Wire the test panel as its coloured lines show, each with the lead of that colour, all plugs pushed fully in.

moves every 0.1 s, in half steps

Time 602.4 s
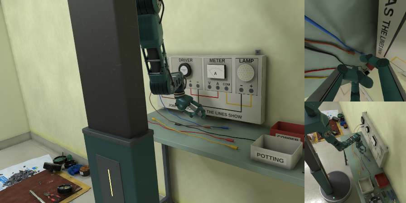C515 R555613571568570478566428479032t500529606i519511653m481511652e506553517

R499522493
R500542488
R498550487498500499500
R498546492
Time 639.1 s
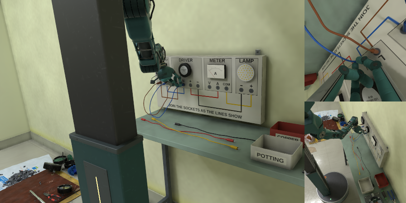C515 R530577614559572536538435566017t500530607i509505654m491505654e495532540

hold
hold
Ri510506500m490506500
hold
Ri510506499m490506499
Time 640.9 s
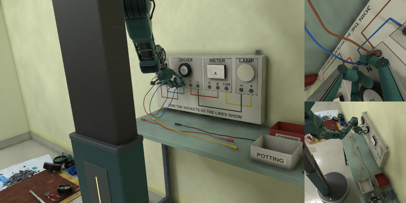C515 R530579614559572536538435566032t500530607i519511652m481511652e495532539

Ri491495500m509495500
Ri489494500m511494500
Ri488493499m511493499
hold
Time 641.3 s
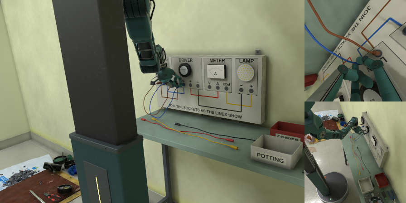C515 R530579614559572536538435566018t500530607i510506653m490506653e495532539

Ri493496497m508495497
Ri491495495m512493495
Ri488493493m516491492
Rt500500499i485491490m518490489
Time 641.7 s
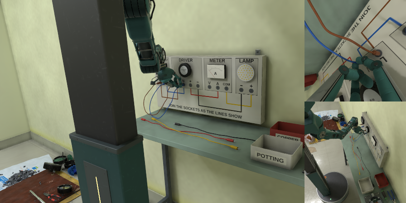C515 R531579614559572536538435566017t500530606i509505653m491505653e495532539

Rt500500498i482490487m520489486
Ri480489487
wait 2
R498496499
R500492500
R503494504
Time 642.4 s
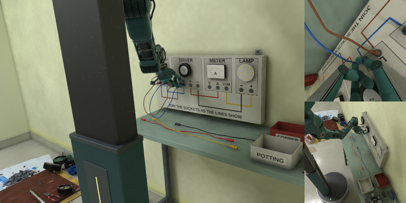C515 R530578614559572536538435566016t500530605i509505653m492505653e495532539

R508496507
R510496510t500500502i494496497m505497496
R513496514t500500501i491495494m507496494
R515498518t500500499i488493492m509495492
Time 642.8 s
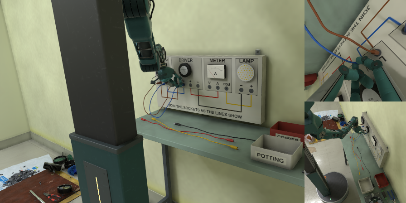C515 R531578614559572536538436566017t500530606i509505653m491505653e496531541

R517498519t500500499i485492490m513493491
R519498520i483490490m516491490
R519498522t500500501i483490490m517490491
R517500519
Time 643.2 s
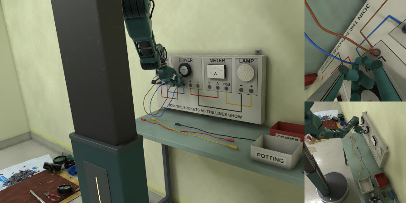C515 R532578616559573535539436567017t500530605i508505652m490506652e497529542

hold
R512498511
R506498506
R503498502
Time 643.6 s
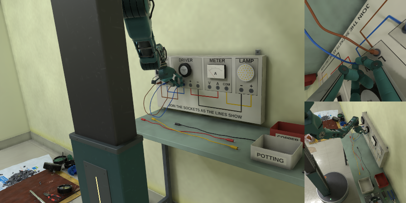C515 R532578615559572536539436566017t500529606i508505652m490506653e496530542

R500498500
R501498498501500498500
hold
hold
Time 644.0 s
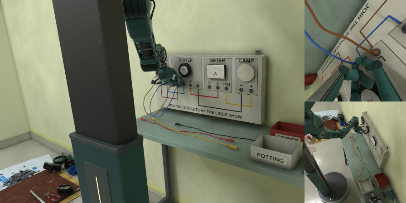C515 R532578615559572536538435566017t500530606i508505653m490506653e496531541

Ri510506499m490506499
Rt500500501
hold
Ri510506501m492505501
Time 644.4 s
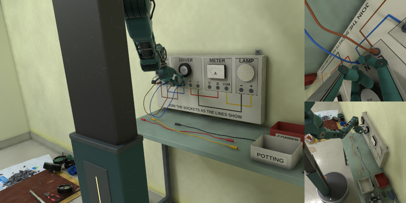C515 R532578615560572536538435566029t500530606i516509651m482510652e496531541

Ri504502501m498501501
Ri501500501
Rm502499500
hold
hold
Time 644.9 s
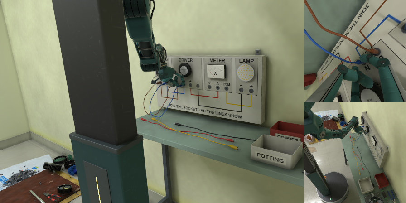C515 R532578615560572536538435566033t500530607i520511653m481511652e496531541

R479490484507500495500
R460480468514498492500
R455480458519490490500
R464484457521480491500
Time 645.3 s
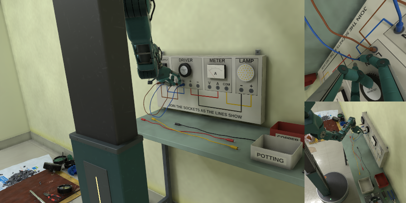C515 R526575611561566544533428561032t500530607i519511653m481511652e492539532

R477494459515472494500
R487502463507466499500
R493510468501462503500
R493516468498462503500
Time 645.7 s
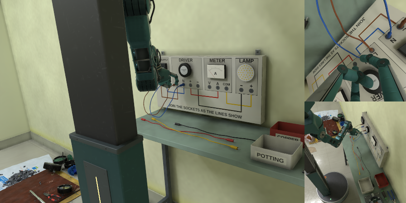C515 R522574603550562561518424562032t500530607i519511653m481511652e491549517

R493520468495462504500
R494522467493462505500
R497524469492464507500
R501528470492464507500
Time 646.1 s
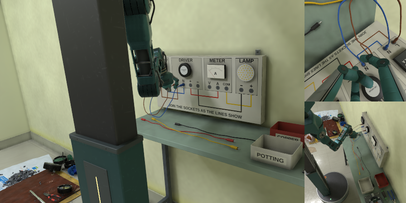C515 R520579597530566569503427568032t500530607i519511653m481511652e493553509

R506532473489464508500
R508532474491464508500
R510534478493464508500
R512538479499464506500
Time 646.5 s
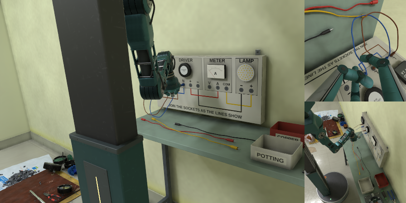C515 R521586592508571570489431572032t500530607i519511653m481511652e496554504

R514540478500462504500
R516540479500462504500
R519540483501462507500
R520542486501462507500
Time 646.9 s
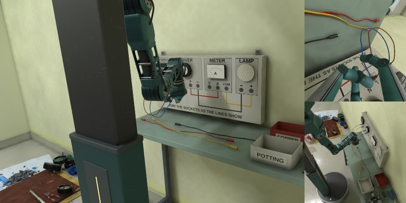C515 R523594587485571569473430566032t500530607i519511653m481511652e499555501

R521540487499462506500
R521540487498462503500
R523542488498462503500
R522544489497462505500
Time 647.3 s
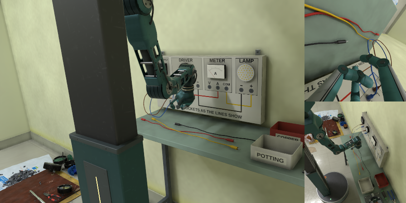C515 R527603585465570562459429557032t500530607i519511653m481511652e505553504

R522542489497464505500
R522540489497464505500
R519534490498468503500
R516526493498476503500
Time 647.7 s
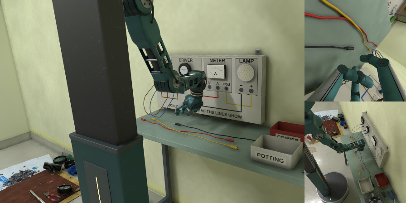C515 R531611582447569549449428547032t500530607i519511653m481511652e513548510

R507516495497486501500
hold
hold
hold
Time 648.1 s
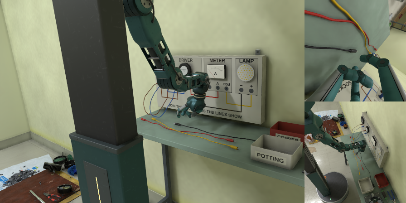C515 R532613581444570545446428544032t500530607i519511653m481511652e515547512

R493522501501502498500
R488544500
R488550500
R495540502
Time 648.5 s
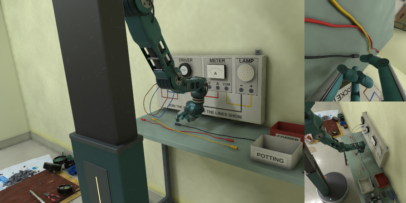C515 R530620581445570546446428544032t500530607i519511653m481511652e514547513

R497530501
R498524499500502500500
R500514500
hold
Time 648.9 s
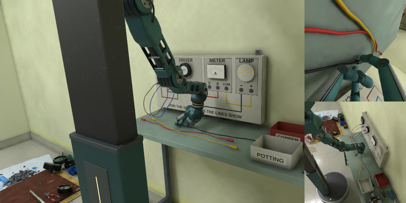C515 R530625582445569546447428544032t500530607i519511653m481511652e516545515

R500500500
hold
Ri491495500m508495500
Ri489494500m511494500
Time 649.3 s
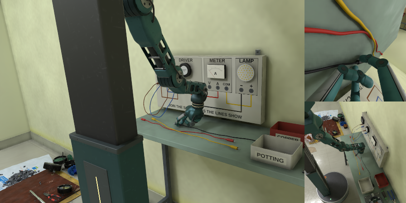C515 R530625582445570546446428544027t500530607i516509653m484509653e516545515

Ri488493499m512493499
Ri490494498
Ri486492494m511494496
Ri483490491m514492494
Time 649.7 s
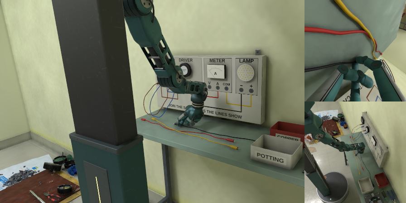C515 R530624582445569546446428544018t500530607i510506654m491505654e516545515

Ri481489488m516490491
Ri480488487m519489488
Rt500500499m519489487
hold
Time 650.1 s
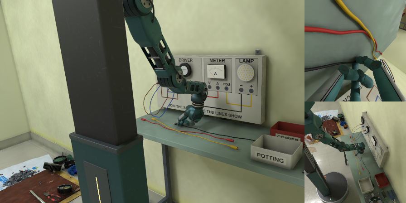C515 R530624582445569546446428544017t500530606i510506654m491505654e516545514

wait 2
Rt500500501
R500500500
R498482499
R494456499497504501500
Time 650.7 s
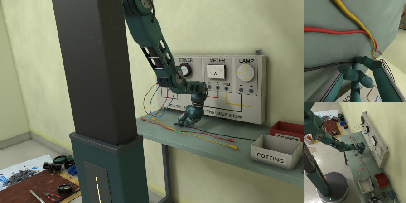C515 R530623581445570546446428544017t500530607i510506654m491505654e515546514

R480436495494516506500
R465426492491526508500
R457424492489532512500
R453422499489534515500
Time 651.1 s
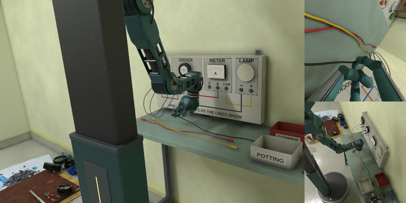C515 R524609580450570551458429556017t500530607i510506654m491505654e508551507

R452428507488536516500
R453434517491534516500
R458444525497534517500
R463452530504534518500
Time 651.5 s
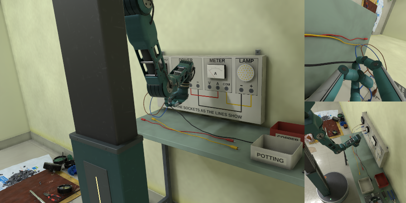C515 R515595584457568559481429568017t500530607i510506654m491505654e504553505

R469460531505536519500
R477466533504536518500
R484470532501534519500
R491472529501534519500
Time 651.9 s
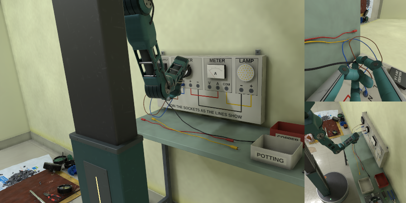C515 R510588590465562570508427568017t500530607i510506654m491505654e502553505

R499472522500534521500
R504470514500534521500
R511466504501534519500
R520466497503534520500
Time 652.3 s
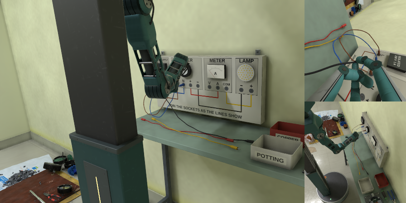C515 R511581594475558578534430563017t500530607i510506654m491505654e502553504

R530468492503534520500
R538472489502534522500
R550480489498534520500
R559486489497534521500
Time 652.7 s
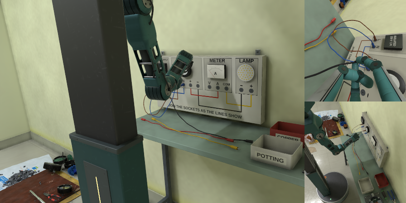C515 R519575592487555583558437551017t500530607i510506654m491505654e503554501

R569496491497532521500
R576504492497532521500
R577512493501532519500
R572514495505534516500
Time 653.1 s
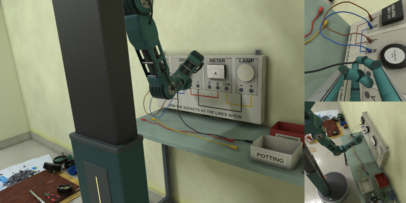C515 R534576591498555584577447536017t500530607i510506654m491505654e507553501

R559514497507530513500
R545512498507522508500
R526506499503512504500
hold
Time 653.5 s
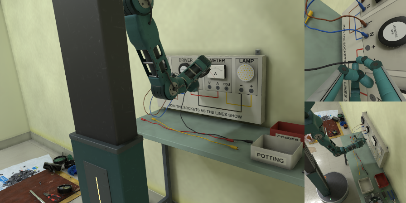C515 R544578590508552585585452521017t500530607i510506654m491505654e509553499

R500500500500502500500
hold
hold
R500498500
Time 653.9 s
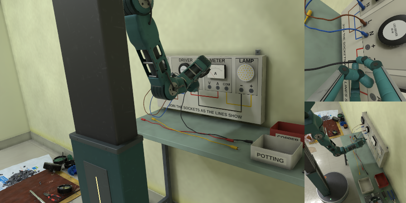C515 R544578590509552585585452521017t500530607i510506654m491505654e509553499

hold
R508498507
R517496519
R521496523
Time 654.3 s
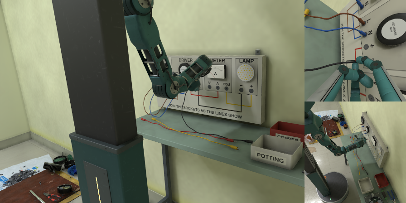C515 R546577592508552585585452521017t500530607i510506654m491505654e510553500

R519496520
R513498514
R510498510
R506500506
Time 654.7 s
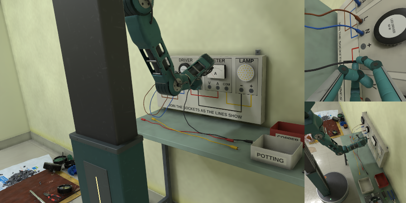C515 R549577595508552585585452521017t500530607i510506654m491505654e513551503

hold
hold
R504500505497500496500
R505498507493500492500
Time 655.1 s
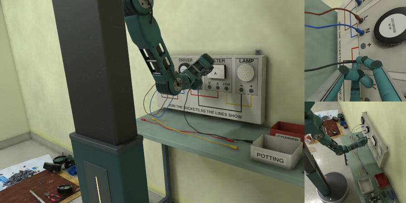C515 R549577595509553584585451522017t500530607i510506654m491505654e514550504

R504498509486500483500
R502496508479500477500
R501496510475500472500
R501498510473500471500
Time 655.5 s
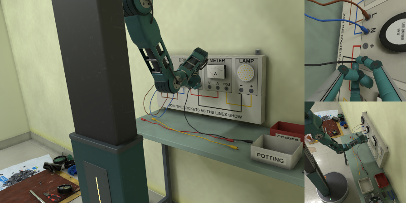C515 R549577596518563576576442530017t500530607i510506654m491505654e513549508

R501498510473500471500
R503496511473500471500
R504498509477502476500
R504498509485502482500
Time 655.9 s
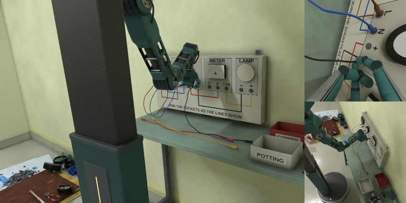C515 R549577596530570564565435540017t500530607i510506654m491505654e511547514

R503502506492500491500
hold
hold
R505498503501500498500i508505500m491505500
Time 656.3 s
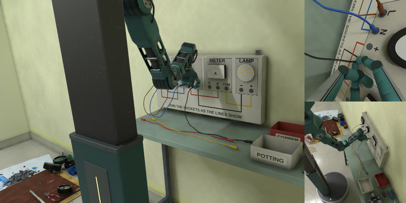C515 R549577597532571563563435542017t500530607i510506654m491505654e510547515

Ri510506500m490506500
R503500504i510506499m490506499
Ri509505500m490506500
Ri502501500m497502500
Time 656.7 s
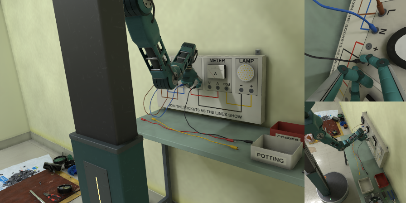C515 R550577597532571563562434542034t500530607i520512653m480511653e510547515

hold
Ri498499500m502499500
Ri499499499
hold
hold
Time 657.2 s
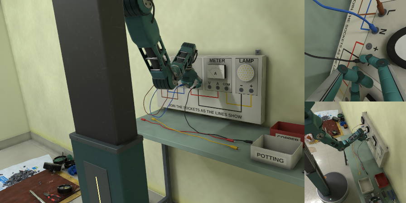C515 R550577597532571563562434542032t500530607i519511653m481511653e510547515

R497508498499500502500
R495514497
R496512495
hold
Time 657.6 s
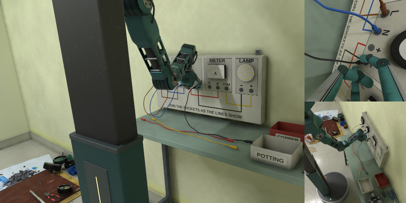C515 R549579597532571563563435542032t500530607i519511653m481511653e510547514

R500502500
hold
Ri492495500m508495500
Ri489493499m512493499
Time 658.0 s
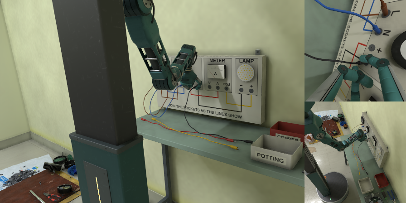C515 R549579597532571563563435542030t500530607i518510653m483510653e510547514

Ri488493499m512493498
hold
Ri492496497m507496497
Ri489494495m511494495
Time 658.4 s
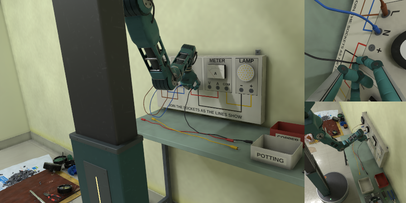C515 R549579597532571563563435542018t500530607i510506653m490506653e510547514

Ri486492492m514492493
Rt500500499i483490489m517490490
Rt500500498i480489486m519489487
Rm520489486
